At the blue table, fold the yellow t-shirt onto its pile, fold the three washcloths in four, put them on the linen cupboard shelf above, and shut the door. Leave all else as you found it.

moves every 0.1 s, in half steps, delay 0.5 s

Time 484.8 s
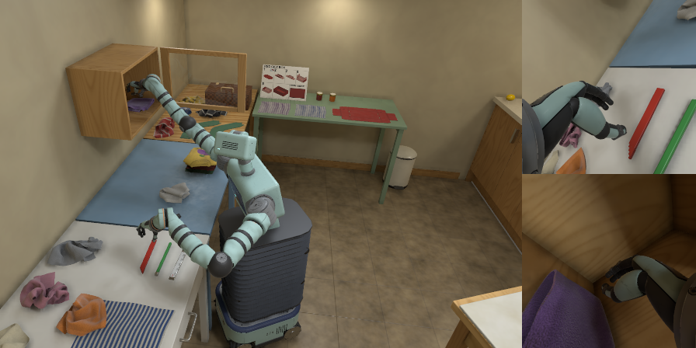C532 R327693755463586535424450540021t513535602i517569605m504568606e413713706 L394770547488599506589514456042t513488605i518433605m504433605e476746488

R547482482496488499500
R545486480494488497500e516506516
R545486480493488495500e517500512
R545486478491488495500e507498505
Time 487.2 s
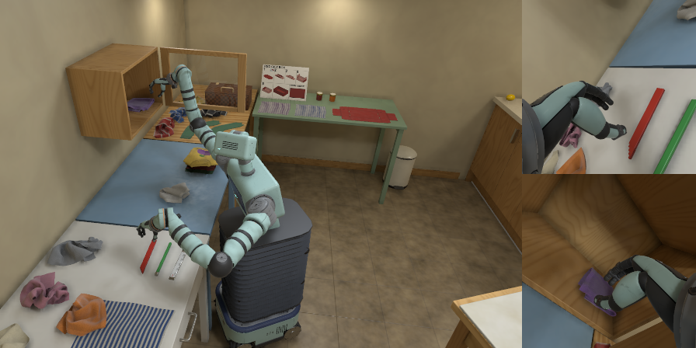C532 R366684735461592507409461516032t513518604i517563605m504563605e424721720 L394770547488599506589514456042t513488605i518433605m504433605e476746488

R507522430498484498500e505516507
R504528428498486498500e496518501
R502530424498486498500e490522499
R500534421498484498500
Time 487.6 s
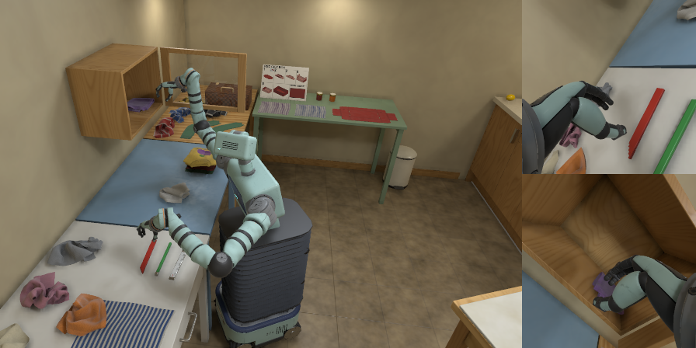C532 R377685725459591503409459507034t513516604i517563605m504563605e429725725 L394770547488599506589514456042t513488605i518433605m504433605e476746488

R499538419498484498500
R497538419499486496500
R494538421501486496500
R492536424501484496500e481516489
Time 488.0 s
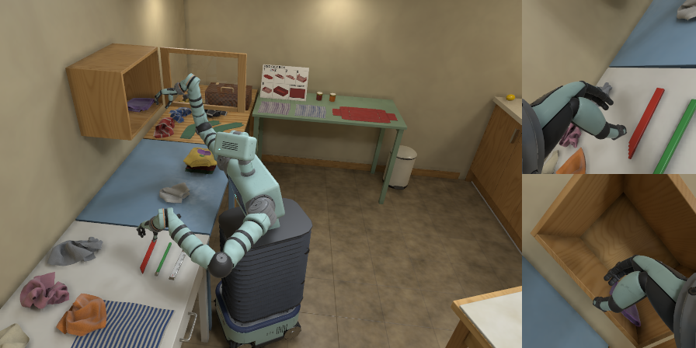C532 R378690710460592499408460497034t513516604i517563605m504563605e430729727 L394771547488599506589514456042t513488605i518433605m504433605e476747488

R491536428499486496500
R491534428499488494500
R491534430501486492500
R491536430501486494500e481500487
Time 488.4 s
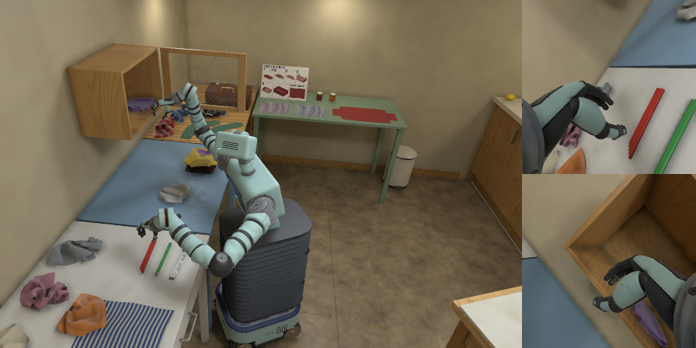C532 R377698693462592495409462487034t513516604i517563605m504563605e428733726 L394770547488599506589514456042t513488605i518433605m504433605e476746488

R491536430501488494500e478500483
R489538430501488492500
R489540430501488492500
R489538432501488494500e469508476
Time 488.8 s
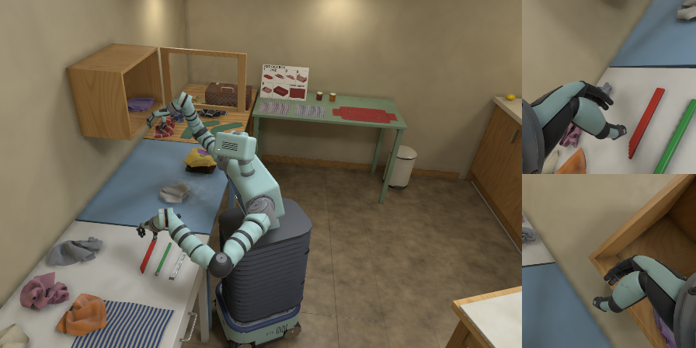C532 R375707677466594493409465478034t513516604i517563605m504563605e426734725 L393770547488599506589514456042t513488605i518433605m504433605e476747488

R489538434501488494500e462514469
R490534440501488494500e462516467
R491530448501490496500e464522467
R493522459501492496500
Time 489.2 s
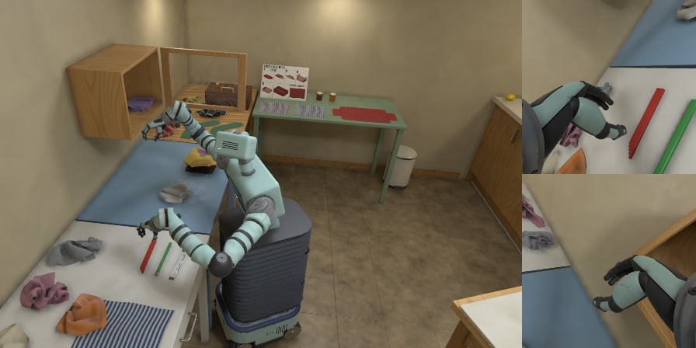C532 R373716661472596492409471469034t513516604i517563605m504563605e423733722 L394770547488599506589514456042t513488605i518433605m504433605e476746488

R496518469501494496500
R499512480
R500506488500498500500
R501500494500498500500
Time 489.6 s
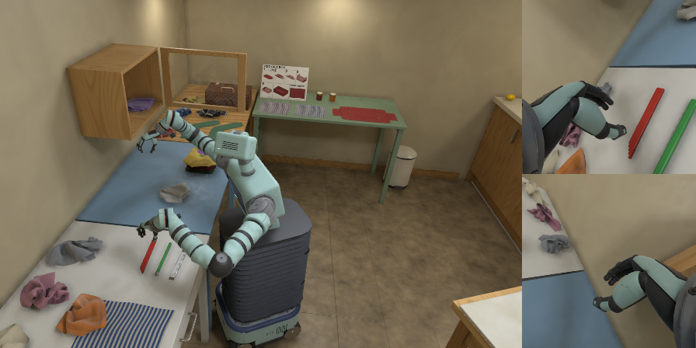C532 R370725648478597491411476461034t513516604i517563605m504563605e416734717 L394771547488599506589514456042t513488605i518433605m504433605e476747488

hold
hold
hold
hold
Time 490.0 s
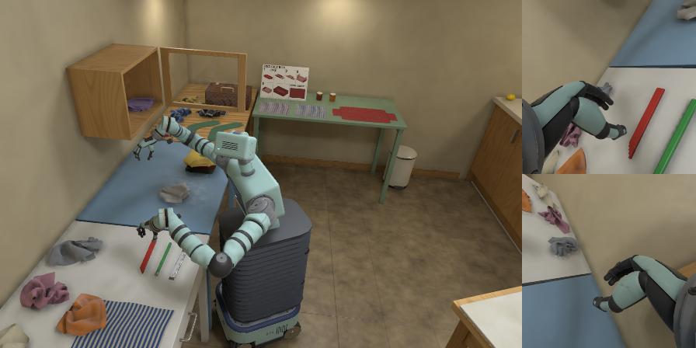C532 R368730640481598491412479457034t513516604i517563605m504563605e412736712 L394770547488599506589514456042t513488605i518433605m504433605e476746488

hold
R502498502
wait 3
B500501497
B500504486
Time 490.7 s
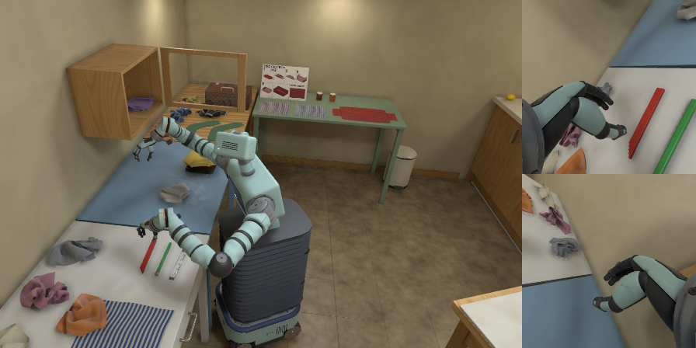C532 R368730639481598491412479457034t513516604i517563605m504563605e411737711 L394770547488599507589514456042t513488605i518433605m504433605e476746488

B499509471
B499513457
B499517445
B498520437
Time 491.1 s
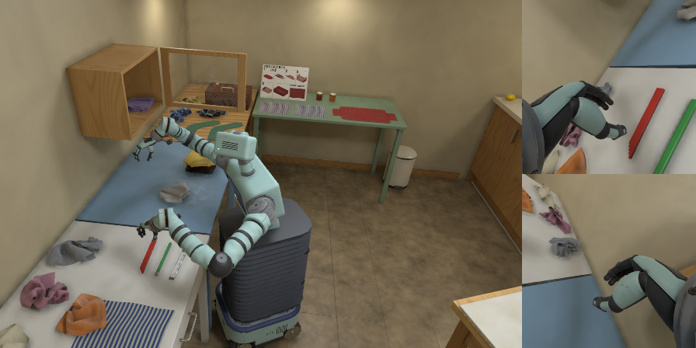C532 R368731640481598491412479457034t513516604i517563605m504563605e411737712 L394770547488599507589514456042t513488605i518433605m504433605e476746488

B498521432
B499521429
B499521431
B499519437
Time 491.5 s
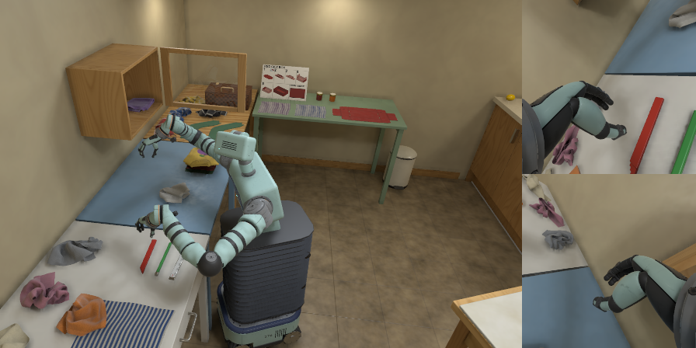C532 R373731651480598493408479466034t513516604i517563605m504563605e421737717 L389770556488599508584514447042t513488605i518433605m504433605e467746489

B499516446
B499513457
B499509470
B500504485
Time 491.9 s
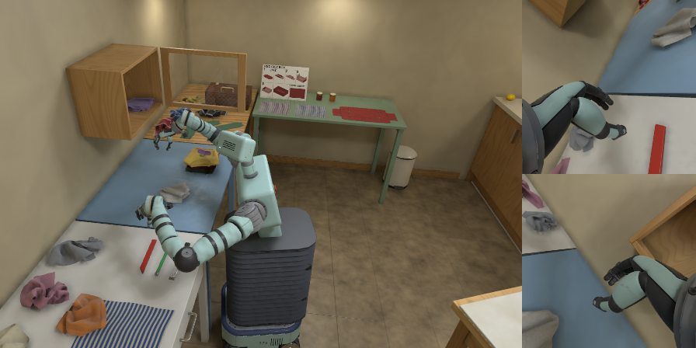C532 R387730672479598497403479486034t513516604i517563605m504563605e446737726 L382770575490599510571514431042t513488605i518433605m504433605e445746493

hold
R502498502
hold
hold
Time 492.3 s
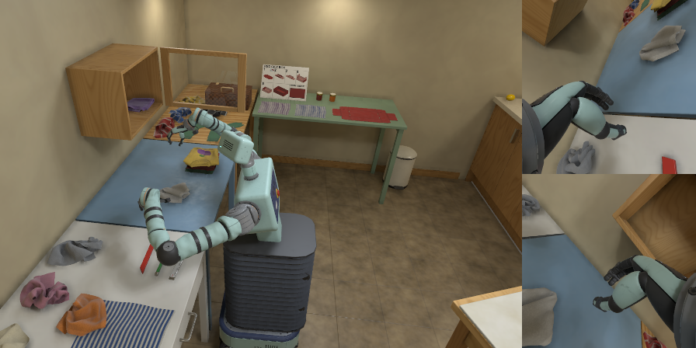C532 R399730684479598500402479501034t513516604i517563605m504563605e468737729 L380770590492599511560514421042t513488605i518433605m504433605e428746500

hold
hold
hold
L505498505500498500500t500499500i500501500m500501500
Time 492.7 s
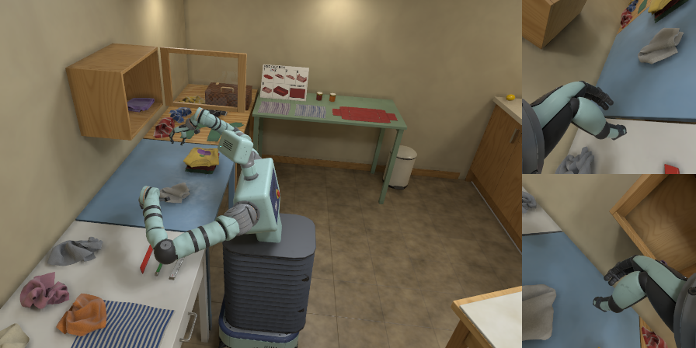C532 R400731686479598501402479502034t513516604i517563605m504563605e472737729 L380771592492599511558514420042t513488605i518433605m504433605e425746502

L509498511500496500500
L513498524500492500500t500489498i500507499m500504499
L520498535500488500500t500498500i500502500m500502500
L524500546498484498500t500493499i500505500m500503500
L529504556498480498500t501482496i500512498m500507499
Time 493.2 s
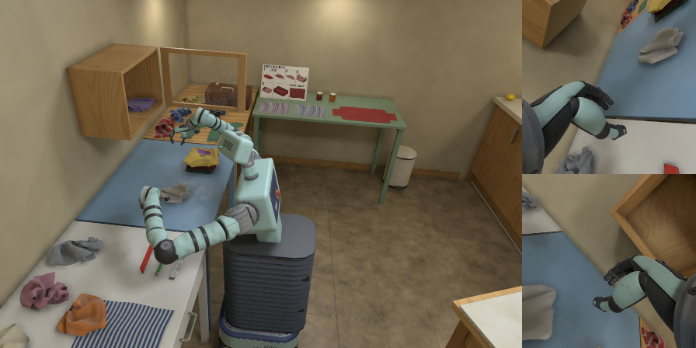C532 R400730686479598501402479502034t513516604i517563605m504563605e472737729 L380770591492599512558514420042t513488605i518433605m504433605e425746502

L528506560498478500500t500498500i500502500m500501500
L528508560498478500500t500507501i500496500
L529510558500478498500i500493501
L529510556500478498500
